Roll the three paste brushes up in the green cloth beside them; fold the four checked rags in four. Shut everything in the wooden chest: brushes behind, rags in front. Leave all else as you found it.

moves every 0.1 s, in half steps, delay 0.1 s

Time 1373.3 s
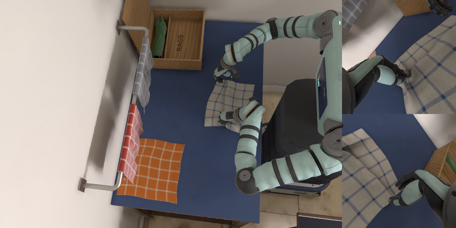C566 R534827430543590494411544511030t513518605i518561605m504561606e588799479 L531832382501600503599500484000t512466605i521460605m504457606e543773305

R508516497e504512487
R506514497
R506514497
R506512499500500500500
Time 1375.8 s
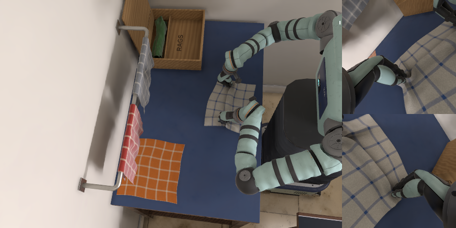C566 R539835429547588495412547511000t513533606i519543606m503541607e593804477 L531832382501600503599500484000t512466605i521460605m504457606e543773304

Rt501515495i498494497m500494497
Rt501518494i498492497m501493497
hold
hold
hold
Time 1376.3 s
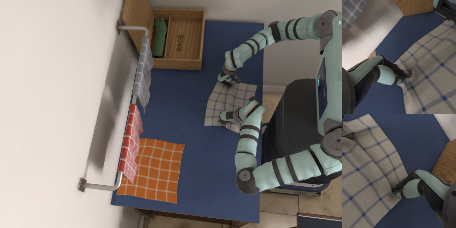C566 R539835429547588495412547511000t512533606i518542605m504540607e593804477 L531832382501600503599500484000t512466605i521460605m504457606e543773304

R502494500t502519494i499491497m500493496 L502494500
R502490500500500502500t502520493i499491496 L502492498
R502486500501500504500 L502490498500500498500
R504482499501500506500t502520493 L504488497499500496500
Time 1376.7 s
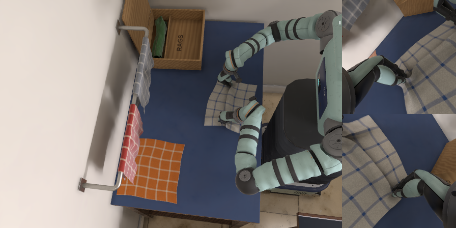C566 R539833429545589495412546511000t512534606i518543606m503540607e593804478 L532831382502600503599499484000t512466605i521460605m504457606e543773304

R504478501501500508500 L503484495499500496500
R504476501501500508500e500500502 L501482494499500494500
R504474499501500508500 L501480496499498494500
R504472499501500508500i499489495 L504478497499498496500
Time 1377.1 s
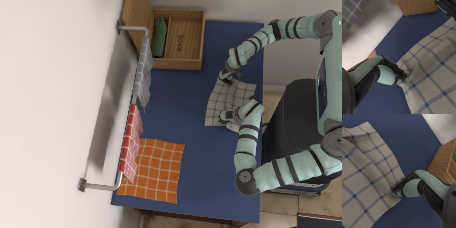C566 R539829430540592495409540511000t512534606i518543606m503540607e593803479 L532828381506600502599495484000t512466605i521460605m504457606e542770303

R504468501501500508500 L503474495499500496500
R504466501499500508500 L505468495499500494500
R506462499499502508500 L506464497499498494500
R508458499501502508500i498489496 L506462497499498496500
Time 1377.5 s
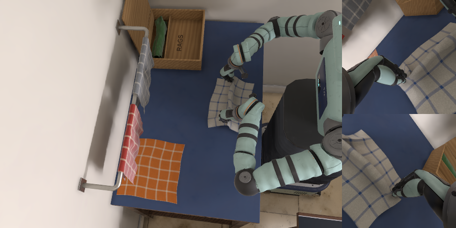C566 R540822430534594495407534512000t512535606i519543605m503540607e592800482 L533822380510600502598491485000t512466605i521460605m504457606e541766303

R508458499499500510500e491486509 L506458497499498496500
R506458499499500510500e495488509 L508458497499498494500
R506458499499500508500t502520493i499489495e489480512 L508458497
R508458499499500508500e488476514 L506456497499498496500
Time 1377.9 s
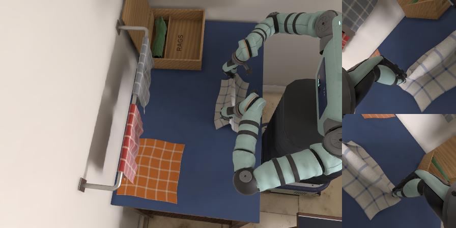C566 R540813430526596495404527512000t512534606i518542605m503540607e590796485 L534813380513599502598488486000t512466605i521460605m504457606e539759302

R508458501501500510500e488476514 L508458497497498494500
R506458501501500510500e487476512 L508458497497500494500
R506462499499500508500e489478510 L506462497499500496500
R508468497499500506500e491480509 L504468497499498496500
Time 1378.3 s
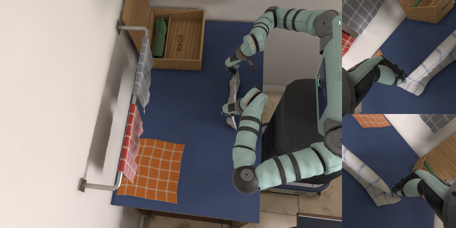C566 R541805430519598495403520512000t512535606i519542605m503540607e588790488 L535805379516599501598484487000t512466605i521460605m504457606e539752302

R506476499e493484507 L504476497
R504484499500500502500 L504484497
R502490500
L502496500
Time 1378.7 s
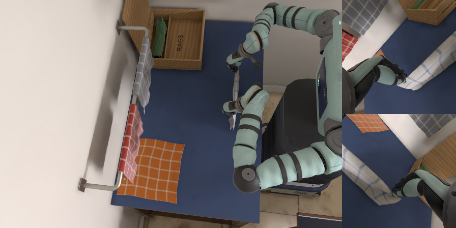C566 R542801430517598495402518512000t512535606i519542605m503540607e587787490 L536802379517598501598483488000t512466605i521460605m504457606e538749302

L502496500
hold
hold
hold
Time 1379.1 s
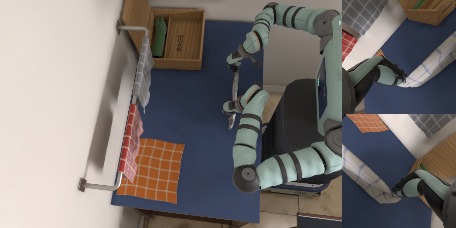C566 R542801430517598495402518512000t512535606i519542605m503540607e587787490 L536801379517598501598483488000t512466605i521460605m504457606e538749302

hold
hold
hold
R500500498 L500500498500500498500
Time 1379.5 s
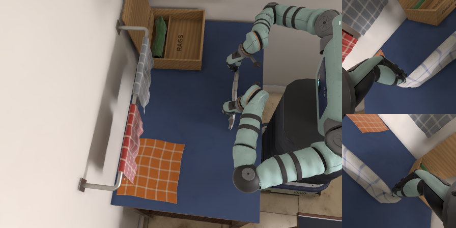C566 R542802430517598495402518512000t512535606i519542605m503540607e587787490 L536801379518598501598483488000t512466605i521460605m504457606e538749302

R496502499500500498500 L494504499
R488508498499500496500 L488510498499500496500
R481514496499500496500 L483514496499500494500
R479518497499500494500 L479516497501500494500
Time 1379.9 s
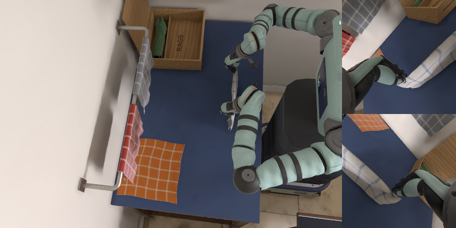C566 R539804430520598494403520512000t512535606i519542605m503540607e586790488 L533804379521598501597479488000t512466605i521460605m504457606e539751301

R475518497499500492500 L475520497499500494500
R473518496499500494500e492522473 L473520498499500492500
R471520496499500494500e492524471 L471520496499500492500
R469520496499502492500e490518471 L469520496499500494500
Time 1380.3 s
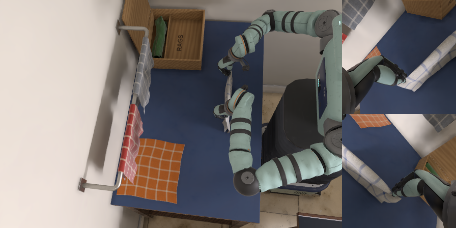C566 R533809429526596493404527511000t512535606i519542605m503540607e585794483 L527809378527596500596473488000t512466605i521460605m504457606e539755301

R469518496499502492500 L469520496499500494500
R469518496499500494500 L469520496501500492500
R467520498499500494500 L467520498501500492500
R467520496499500494500 L467518496499500494500
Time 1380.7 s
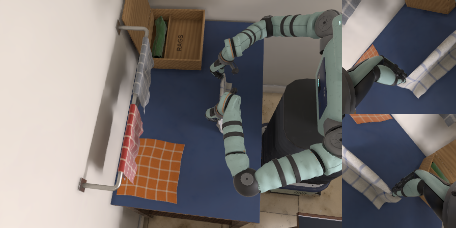C566 R525814429532594492406533512000t512535606i519542605m503540607e582795477 L519814378533594500594467488000t512466605i521460605m504457606e540759301

R469518496499500494500 L467518496499500494500
R469518496499500494500 L469520496499500492500
R469520496499500494500 L469520498499500492500
R469518498499500494500e484504468 L469518498499500494500
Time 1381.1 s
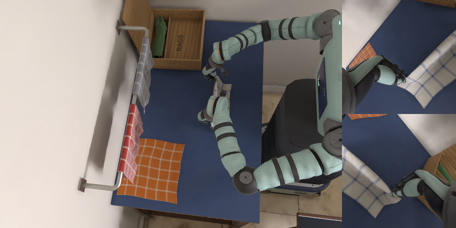C566 R518819428538592492409539511000t512535606i519542605m503540607e578796472 L512819377539592499591461489000t512466605i521460605m504457606e540762304

R469518498499500494500 L469518498499500494500
R471518498499500494500 L471520496499500494500
R473518498499500494500 L473520498499500496500
R473518498499500496500 L473518498499500496500
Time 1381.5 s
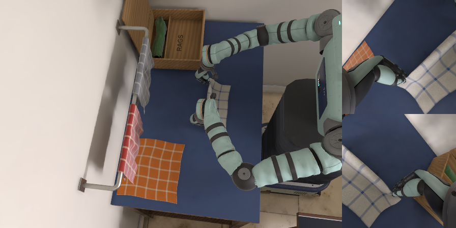C566 R511824427544589491411545511000t512535606i519542605m503540607e574795466 L505824376544590498589456489000t512466605i521460605m504457606e540765308

R473518498499500496500 L473518498499500494500
R473518498499500496500 L473518498499498494500
R475518497499500496500 L473518498499498496500
R476516499499500496500 L476516499499500496500
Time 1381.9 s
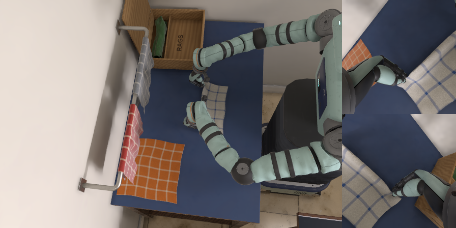C566 R504829427548587490413549510000t512535606i519542605m503540607e570793461 L498829376549587498587451490000t512466605i521460605m504457606e539768313

R478514501499500496500 L478514499499500496500
R480510501499500496500 L480512501499500496500
R482510500 L482510502
R484508500500500498500 L484508502500500498500
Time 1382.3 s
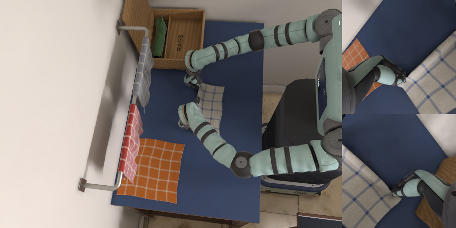C566 R500832427551585490415552510000t512535606i519542605m503540607e567790457 L493832376552585497585448490000t512466605i521460605m504457606e539769319

R488504502 L488506502
R494502503500500500500 L492502499500500500500
R496500501500500500500 L498500498
L500498500
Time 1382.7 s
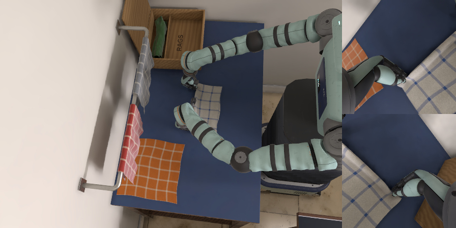C566 R497834427552585490416553510000t512535606i519542605m503540607e565787455 L491834376553585497584447490000t512466605i521460605m504457606e539770323

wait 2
L504496499
hold
Rt502519493i497490496
Rt501509497i498498499m500501498
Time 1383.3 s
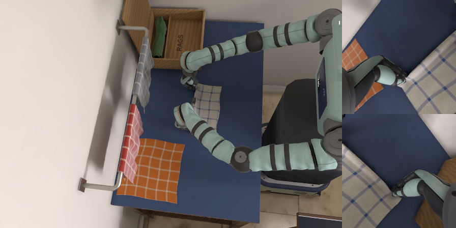C566 R497834427552585490416553510000t512535606i518542606m503540607e565787455 L491834376553585497584447490000t512466605i521460605m504457606e539770323

Rt501490500i500514501m500515500
Rt501480499i501521500m500524499
Rt501473499i500521499m501525499
Rt500481499i500516499m501516499
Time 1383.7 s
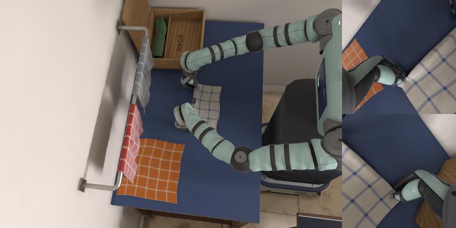C566 R497834427552585490416553510033t513516605i518561605m503562605e565787455 L491834376553585497584447490000t512466605i521460605m504457606e539770323

Ri500510499m501510500
Ri500509500m500507501
Ri500508500m500507501
Ri500508500m500507501
Ri500508500m500508501
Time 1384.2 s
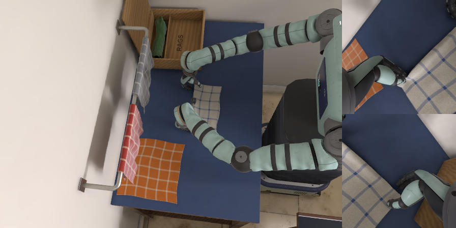C566 R497833427552585490415552510044t513510605i517567605m504567605e564787455 L491834376553585497584447490000t512466605i521460605m504457606e540770323

Ri500509500
Rm500508501
R500502502m500508501
Ri500509501m500508501
R498504500m500508501
R496502501
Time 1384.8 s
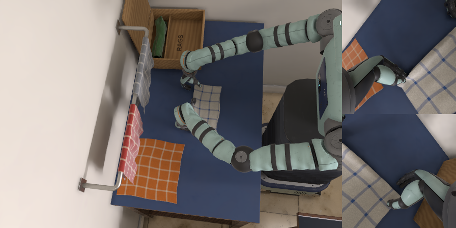C566 R497833427552585490415552510045t513510605i517567605m504568605e564787454 L491834376553585497584447490000t512466605i521460605m504457606e540770323

R492500501i501510500
R488498502
R490492499500496500500
R495486497501490504500
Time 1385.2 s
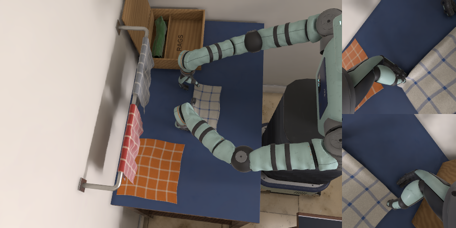C566 R494832427552585491415553509049t513510605i518571606m504572605e562784453 L491834376553585497584447490000t512466605i521460605m504457606e539770323

R503478490501482508500m500503501
R510472485502476512500i500497500m500496500
R516468482502472514500i500494500m500494500
R515468480502470514500i500493500m500494499
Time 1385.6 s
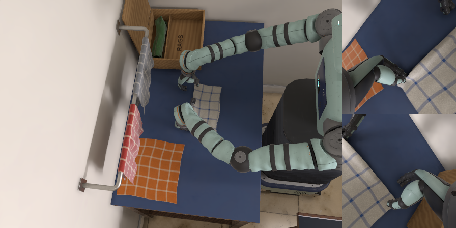C566 R495827425545589500411545495050t513510605i518573605m504572606e564786455 L491834377553585497584447490000t512466605i521460605m504457606e539770323

R515472480500470514500
R515478480498470512500
R515484478497468510500
R515492478495468509500
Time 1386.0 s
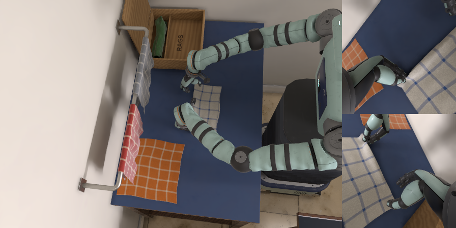C566 R497823420534593509411536473046t513510605i518569605m504569605e566789458 L491834376553585497584447490000t512466605i521460605m504457606e539770323

R517496477493468507500
R517496477491468507500
R515498478491468507500
R515498478493468507500
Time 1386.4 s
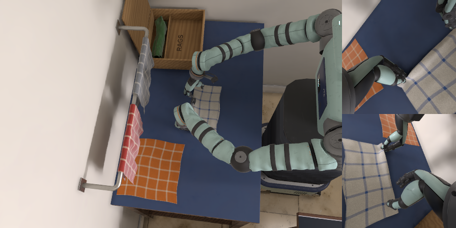C566 R500823415526596512418528449046t513510605i518569605m504569605e569792459 L491834377553585497584447490000t512466605i521460605m504457606e539770323

R515498478493468507500
R515498478491468507500
R517498477491468507500
R517498477493468507500
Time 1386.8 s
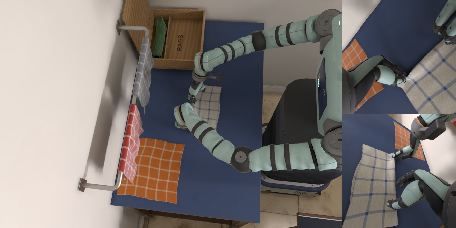C566 R503823410517598511432520429046t513510605i518569605m504569605e571794459 L491834376553585497584447490000t512466605i521460605m504457606e539770323

R515498478493468509500
R515498478491468509500
R515498480491468507500
R515498480493468507500
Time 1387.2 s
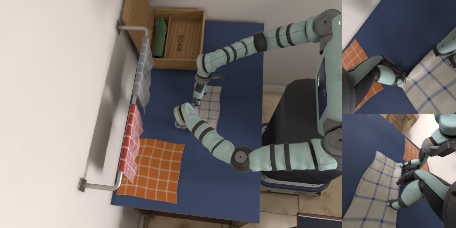C566 R506824406508599509451512413046t513510605i518569605m504569605e572796459 L491834376553585497584447490000t512466605i521460605m504457606e539770323

R515500480493470507500
R515504480493470505500
R512510484493472505500
R508516487492476503500
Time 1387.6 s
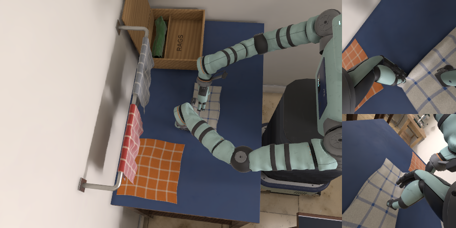C566 R508826401501600504474504403046t513510605i518569605m504569605e573797457 L491834376553585497584447490000t512466605i521460605m504457606e539770323

R509520489494478503500
R507520491494482503500
R505516495496488501500
R504510497498492500500
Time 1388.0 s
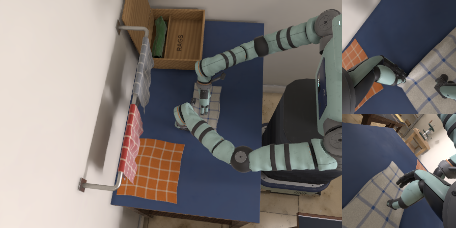C566 R509830399500600500486500401046t513510605i518569605m504569605e574799455 L491834376553585497584447490000t512466605i521460605m504457606e539770323

hold
R502498500500498500500
hold
hold
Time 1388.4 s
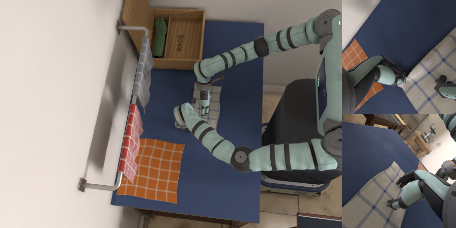C566 R509831399500600500488500401046t513510605i518569605m504569605e573799455 L491834376553585497584447490000t512466605i521460605m504457606e539770323

R504500499
R504502499
R502506500
R502510502
R502512502
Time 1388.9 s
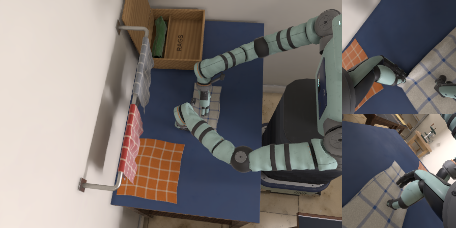C566 R509833399500600500488500401046t513510605i518569605m504569605e574799454 L491834376553585497584447490000t512466605i521460605m504457606e539770323

R502510500
R502508500
R502506500
R502502500
